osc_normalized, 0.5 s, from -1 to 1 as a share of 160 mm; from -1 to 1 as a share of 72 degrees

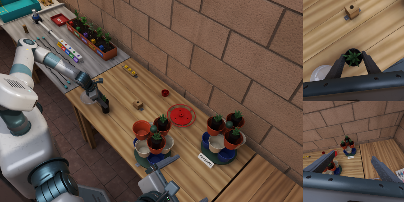R 409 -471 659, 80 18 -57, 1 -96 -29, 128. L 491 382 92, 36 -11 -93, -29 -96 0, 58. Base. Camera 152 -647 1340, 37 53 -76, 84 -55 2

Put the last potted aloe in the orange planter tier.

[-0.002, 0.001, 0.001, 0.000, 0.000, 0.000, -1.00, 0.066, -0.167, 0.694, 0.002, -0.005, -0.086, 0.16, 0.000, 0.000, 0.000]
